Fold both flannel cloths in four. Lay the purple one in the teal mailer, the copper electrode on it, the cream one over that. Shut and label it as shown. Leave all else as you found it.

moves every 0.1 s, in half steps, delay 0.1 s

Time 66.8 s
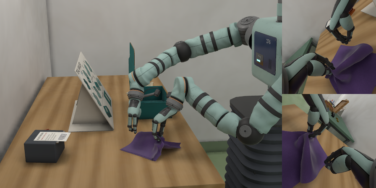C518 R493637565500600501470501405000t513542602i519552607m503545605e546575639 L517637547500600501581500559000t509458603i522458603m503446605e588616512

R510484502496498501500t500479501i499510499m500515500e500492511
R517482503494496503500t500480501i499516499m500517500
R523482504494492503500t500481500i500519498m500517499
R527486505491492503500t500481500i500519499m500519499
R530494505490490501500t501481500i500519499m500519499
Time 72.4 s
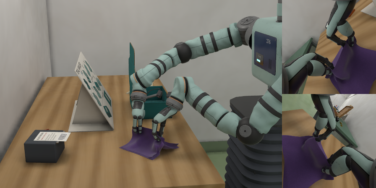C518 R497638562499600500479500402000t514529605i519542605m503540606e546576639 L517637548500600501581500559000t509457603i522458603m503446605e588616512

hold
hold
hold
R503480500 L503480500497502500500
R503460500496498501500e494478511 L503462500496506501500
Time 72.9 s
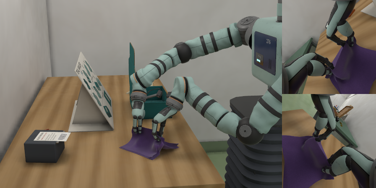C518 R497638562500600500479500402000t513530605i518542606m503540606e546576639 L517637548500600500581500559000t509457603i522458603m503446605e588616512

R503438500493498504500 L503442500494512503500e487490504
R504422499493500504500 L503428500491516505500e483488502
R509424497493506507500 L502432496491520508500
R512438495493514510500 L499442487490524510500
R515452489492524512500 L496454479490530512500
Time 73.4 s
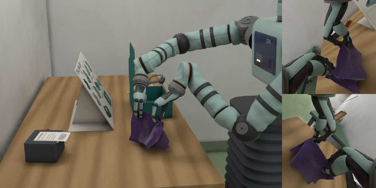C518 R498622562495600495478494403000t513529605i518542606m503540606e545567645 L517622547495600495587507548000t509457603i522458603m503446605e585614512

R520464487491532514500 L497464470492534515500
R525466482490534515500 L497468467492536515500e481476403
R525468482490534515500e507518510 L495468469491536517500
R523468484491536517500 L495468469491536517500
R522468482491538517500 L495468469491536514500
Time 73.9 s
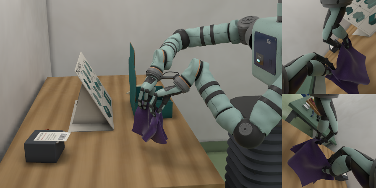C518 R502611558478597490450480416000t513530605i518542605m503540606e546563652 L514611539476597489596525513000t509457603i522458603m503446605e581609491

R520468484491538517500 L495468469492536515500
R520468484491536517500 L495468469492536515500
R522468482491536517500 L495468469492536515500
R522470485491536517500 L497470470492536515500
R519476488492528512500 L497474476494528514500e518452437
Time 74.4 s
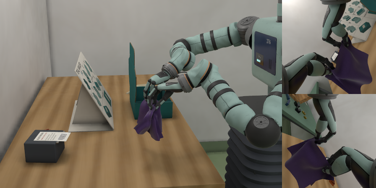C518 R507602553460591493429464440000t512530605i518542605m503540606e547573646 L512603531459591492589538477000t509457603i522458603m503446605e582597467

R513484491495518510500 L498482483497518508500e513464458
R506490497498510507500 L497490491498510504500e508482479
Le503496494
hold
hold
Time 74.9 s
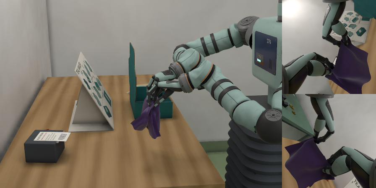C518 R509599551453588495424457450000t512530605i518542605m503540606e547578640 L511600528453588495583543465000t509457603i522457603m503446605e585589458

R503498503 L503496500
hold
hold
hold
L500498500
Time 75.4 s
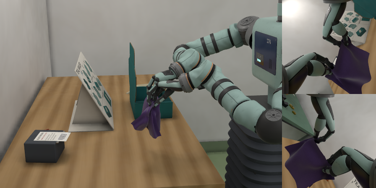C518 R509600552453588495425457450000t512530605i518542605m503540606e547578640 L511599528453588496583543465000t509457603i522457603m503446605e585589458

B500499500
B500495500
B500487500
B499478500
R501498513499500499500 B499470501
B499463501
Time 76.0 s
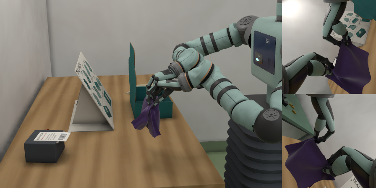C518 R509600556453588496425457450000t512530605i518542605m503540606e547578646 L511600532453588496584543466000t509457603i522457603m503446605e584589463

B498456500
B498450501
R503496503 B498445501
B498440501
B498436501
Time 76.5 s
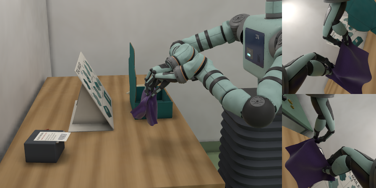C518 R507600582454588495424457450000t512530605i518542605m503540606e545578671 L510600558453588496584543466000t509457603i522457603m503446605e583589489

B498433501
B497432501
B497431501
B498432501
B498434501
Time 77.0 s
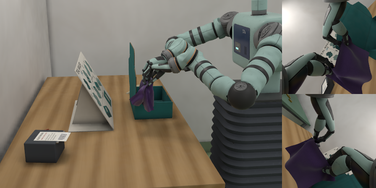C518 R505600619454588495425457450000t512530605i518542605m503540606e543578708 L508600595453588495584543466000t509457603i522457603m503446605e582589526

B498436501
B498439501
B498443501
B498449500
B498455500
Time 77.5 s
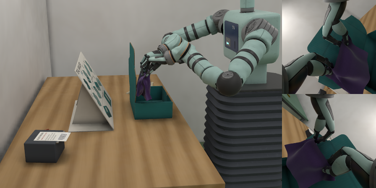C518 R503600654454588494425457450000t512530605i518542605m503540606e540578742 L506600630453588495584543466000t509457603i522457603m503446605e580589560

B499462501
B499469501
B499477500
B500485500
hold
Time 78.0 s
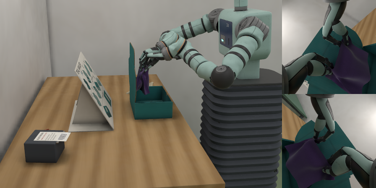C518 R502600674454588494425457450000t512530605i518542605m503540606e539578762 L504600650453588495584542466000t509457603i522457603m503446605e579589580

hold
hold
hold
hold
hold
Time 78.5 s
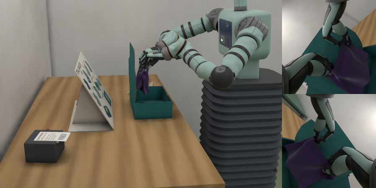C518 R502600674454588495425458449000t512530605i518542605m503540606e539578764 L504600650453588495584543467000t509457603i522457603m503446605e579589582

hold
hold
hold
R503496500
R501498501 L501498501
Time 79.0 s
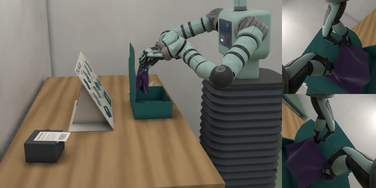C518 R502600675454588494425457450000t512530605i518542605m503540606e539578764 L504600651453588495584543467000t509457603i522457603m503446605e579589582

R494514500498500504500 L496514501498500504500
R487534498500500508500 L487534498498500510500
R479558495500500514500 L478556494498500513500
R473576492498500515500e513530493 L473576492498500515500
R483578494500498506500e512524492 L483580494500500506500
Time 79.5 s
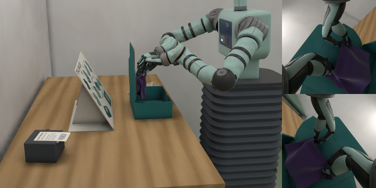C518 R499605674450586494427454450000t512530605i518542605m503540606e541582763 L502605650449586494582546466000t509457603i522457603m503446605e582593583

R499572499500498494500e510520493 L500574497502500493500
R518562502502498482500e507516496 L518562502502500482500
R531554504502500473500e507512499 L531552504502500473500
R538548506503500468500e506508500 L538546506504500469500
R542544507504500466500e504506502 L541544506503500468500
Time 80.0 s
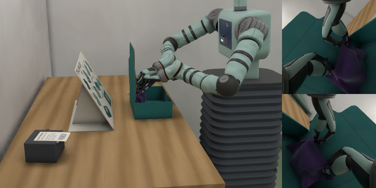C518 R498626673454589495425458449000t512530605i518542605m503540606e543588761 L501625649454589495585542467000t509457603i522457603m503446605e586599584

R542540507504500469500e503508500 L541542506503500468500
R538538506502500470500e503506500 L539538504502500470500
R535532505502500473500 L537532504502500473500
R535528505504500475500 L534528504504500475500
R534526504502500476500 L532526505502500476500
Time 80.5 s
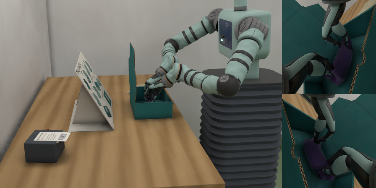C518 R511639674484599498416485448000t512530605i518542605m503540606e545590761 L513639651484599498594515468000t509457603i522457603m503446605e586598584

R531524504501500477500 L531526504501500477500
R525520504502500482500 L525520504502500482500
R518514505502498487500 L518514502502500487500
R511506503502498493500
hold
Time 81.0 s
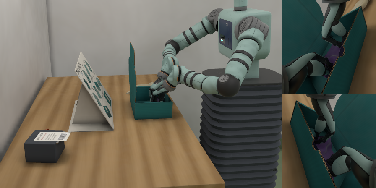C518 R519646675502600500415502448000t512530605i518541605m503540606e546592761 L521646652502600500595498468000t509457603i522458603m503446605e586598584

L503500500
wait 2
R501498501 L501498501
hold
R501498501
hold
L501496501
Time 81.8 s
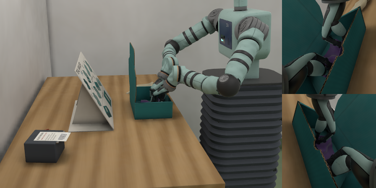C518 R519646675504600500415503448000t513530605i518541605m503540606e545591761 L522646652503600500595497468000t509457603i522458603m503446605e586598584

R501498501
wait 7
Rt503526489i498484492m501491495 Lt507476487i495509495m501512495
R501500501t501514494i499495497m500500497 L503500500t505491495i495502498m501506497
R501502504t500498498i500510500m500513499 L503502500t504513501i497490501m501499499
Rt499490499i500517500m499517499 Lt505521502i498485502m501495500
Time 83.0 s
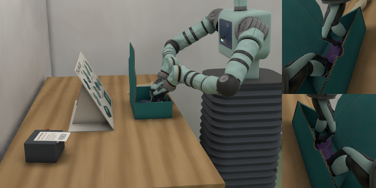C518 R519646675503600500415503448000t513530605i518542605m505541606e545591761 L522646652503600500595497468000t508457603i521456603m502445605e586598584

Rt499487500i500519500m500514499 Lt507525501i499483502m501495500
Ri500513500m500511500 Lt504520500i498487501m501494501
Rt500495501i500504500m500505501 Lt500509500i499496501
Lt499502500m500497501
L501496501i500502500
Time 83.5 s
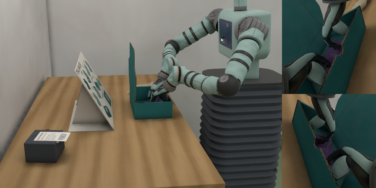C518 R519646675504600500415503448028t512519604i518561605m504559605e546592761 L522646652503600500595497468029t514482604i518439605m504440605e586598584

R503494500t500501500 L501494501t500498500
R501490501500502500500 L500490500t500499500
R500484503 L500486497
R497474506500504503500 L500476494500498500500m499500500
R494460508500508506500 L498462489500494503500m500501500
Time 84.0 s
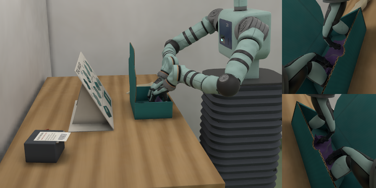C518 R519645675503600500414503448028t512519605i518560605m504560606e545591761 L521645652503600500595497468029t513481604i518440605m504439606e586598583

R492446512498510507500 L496448484500490506500m500502500
R491432519498514510500 L496434479500486511500
R491422525498520515500 L497422473498482515500
R489414532496522520500e490476515 L497414467498478518500
R490416531498522518500e488474514 L497416470501478518500
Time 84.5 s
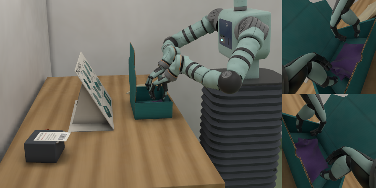C518 R516629680494600499409494459028t512519605i518560605m504560606e544587765 L520629646495600500598505479028t513481604i518440605m504440606e586593579

R493434525498518513500 L498434477500482514500
R495456515498512510500 L499456484498488510500
R498478507 L500478494
hold
hold
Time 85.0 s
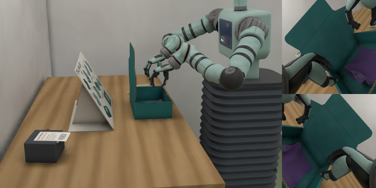C518 R513614685483598498405483473028t512519605i518560605m504560606e542583767 L519614640483599498598517493028t513481604i518440605m504440606e587589576

hold
hold
R503498503 L503498503
R501498504
L503496503
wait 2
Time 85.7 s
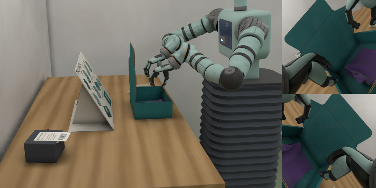C518 R513614685483598498405483472028t512519605i518560605m504560606e542583767 L519615640483599498598516493028t513481604i518440605m504440606e587589576

L501498501
Le507524513
Le519556532
L503496503e524572546
Le525572556
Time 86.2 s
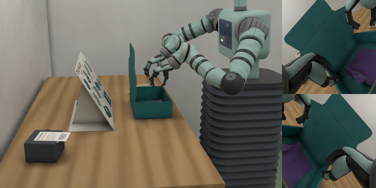C518 R513614685483599498405483472028t512519605i518560605m504560606e542583767 L519615640484599498598516493028t513481604i518440605m504440606e589595579

R503496503 L503498497500498500500t500503500i500497500m500496500e527562552
R503496506 L509500478499496499500t500509500i500491500m500491500e528532521
R503498509 L517500457496494498500t500514500i500486500m500486500
R505498512 L525500433496492498500t500518500i500483500m500483500
R505496514500500497500 L531502413496490498500t500519500i500482500m500482500
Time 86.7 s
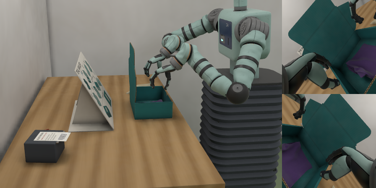C518 R513614687483599498405483472028t512519605i518560605m504560606e542583768 L521615633485599497599515496048t513491605i518430606m503430606e597607586

R504496516 L536502406494490497500t500517498i500487499m500483499
R504498516 L536500406495490494500t500511498i500491498
R505498517 L533500406495490494500t500505499i500496499
R504498519500500497500 L533502406494490497500m500498500
R504498519 L534502408494488497500
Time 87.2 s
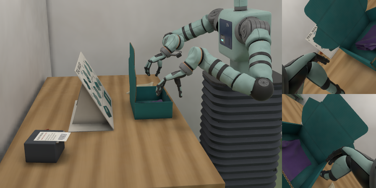C518 R514614691484599498405484472028t512519605i518560605m504560606e543583773 L530616607489599492599511504080t513510603i518414605m503411605e615599572

R504496519 L534500408493488496500
R504496519 L533500406493490496500
R502498517499500499500 L533502406494490497500e556474489
R504498516500500497500 L534502408494488497500e551480496
R504496519 L534500408495488494500e545478496
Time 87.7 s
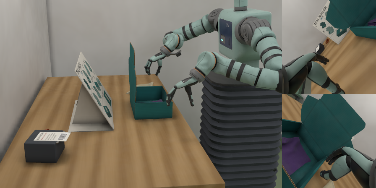C518 R515614695486599498405486472028t512519605i518560605m504560606e545582777 L539617580493599486599508514080t513510603i518412605m503410605e633589566

R504496519499500499500 L533500406495488494500
R504498519 L534502408493490496500
R504498519500500497500 L534500408493490496500
R505498517 L534500408494488497500
R505498517 L534502408494488497500
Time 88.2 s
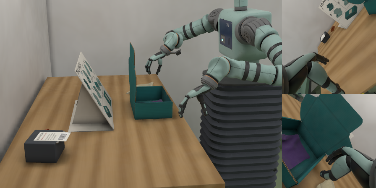C518 R515614699488599498405488472028t512519605i518560605m504560606e546581782 L548618555499598482597505522080t513510603i518412605m503410605e644583565

R504496519 L534502408493490496500e511494500
R504496519500500497500 L533500406493490496500e504494499
R504498519 L534500408493488496500e500492497
R504498519 L534500408493488496500e496492496
R504498519 L533500409494490497500e489494494
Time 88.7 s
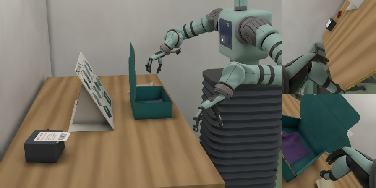C518 R516614704489599498405489472028t512519605i518560605m504560606e548580786 L558619526505597477594502533080t513510603i518412605m503410605e648580565

R502496517500500497500 L533500409493490496500
R502496517 L533500406493490496500
R505498517 L532502408493488496500
R505498517 L531500413493488496500
R504498516499500499500 L525498433494492497500
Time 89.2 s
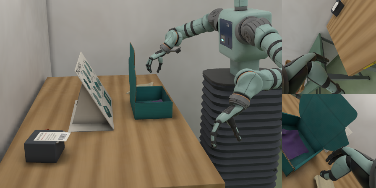C518 R517614709491600498404490472028t512519605i518560605m504560606e551578791 L567620499512596474591501542080t513510603i518412605m503410605e643577563

R502498511 L517498454496496498500
L508498479
L503496497499498499500
hold
hold
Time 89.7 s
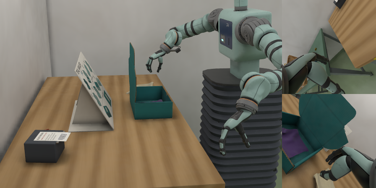C518 R517614710491600497404491472028t512519605i518560605m504560606e552577793 L570621490514595473589500545080t513510603i518412605m503410605e638576561

hold
hold
L500496503
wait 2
L501496501
B499501498
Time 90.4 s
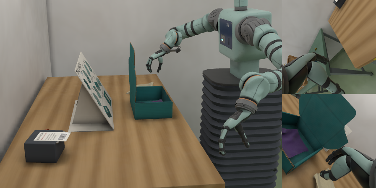C518 R517614710491600497404491472028t512519605i518560605m504560606e552577793 L570621490514595473589500545080t513510603i518412605m503410605e638576561

B498505492
B495510485
B493514477
B491519469
B489523463
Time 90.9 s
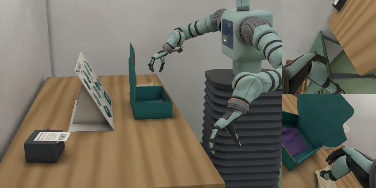C518 R520614712491600497403491477028t512519605i518560605m504560606e559577792 L563620490513595472591500541080t513510603i518412605m503410605e634576557

B487527456
B485532449
B484536443
B482539438
B481542434
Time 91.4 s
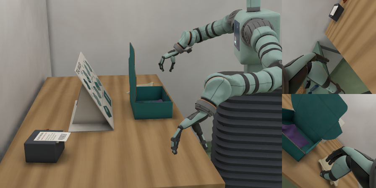C518 R536614715491600499400491497028t512519605i518560605m504560606e586577787 L532620489507595470598500522080t513510603i518412605m503410605e618576542

B480544430
B480547426
B479549423
B478550421
B478551419
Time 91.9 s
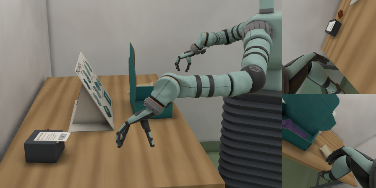C518 R558614714491600502404491525028t512519605i518560605m504560606e626577770 L491621498498595469600500494080t513510603i518412605m503410605e589576526

B478551419
B478551420
B479550421
B479549422
B479548424
